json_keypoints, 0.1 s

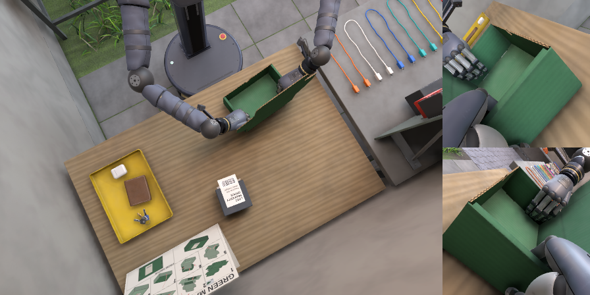R 598 -103 32, 11 17 -98, -14 98 16, 4, tips 15 41 122, 20 59 125, 4 60 124, -13 61 121, -28 62 109. L 567 143 27, 15 -6 -99, 8 100 -5, 4, tips 16 -36 125, 21 -55 125, 4 -54 123, -12 -51 121, -27 -53 109. Base. Camera 817 -304 1174, -14 7 -99, 48 88 0
{"right": {"points": [584.5, -123.7, 149.5, 599.7, -114.4, 30.2, 596.3, -91.1, 34.0], "thumb": [14.6, 40.9, 122.1], "index": [20.5, 59.4, 124.5], "middle": [4.2, 60.1, 124.0], "ring": [-12.6, 60.6, 121.4], "little": [-27.5, 61.6, 109.4]}, "left": {"points": [549.0, 149.9, 145.2, 567.5, 154.5, 26.2, 565.7, 131.0, 27.3], "thumb": [16.2, -35.8, 124.6], "index": [20.7, -55.1, 124.9], "middle": [4.0, -53.6, 122.8], "ring": [-12.0, -50.7, 121.2], "little": [-27.4, -53.0, 109.1]}, "base": [0.0, 0.0, 0.000]}

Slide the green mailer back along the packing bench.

{"right": {"points": [585.5, -123.6, 149.1, 600.2, -111.8, 30.2, 597.5, -92.2, 33.5], "thumb": [18.4, 61.4, 113.0], "index": [20.0, 46.0, 119.3], "middle": [4.4, 53.9, 121.3], "ring": [-11.8, 57.7, 119.8], "little": [-27.2, 58.2, 108.7]}, "left": {"points": [549.2, 149.0, 144.1, 567.4, 151.9, 25.1, 565.8, 131.9, 26.0], "thumb": [17.2, -66.8, 110.6], "index": [19.8, -38.8, 117.6], "middle": [4.3, -49.8, 120.8], "ring": [-11.4, -48.0, 119.6], "little": [-27.5, -52.9, 109.1]}, "base": [56.7, 0.0, 0.000]}
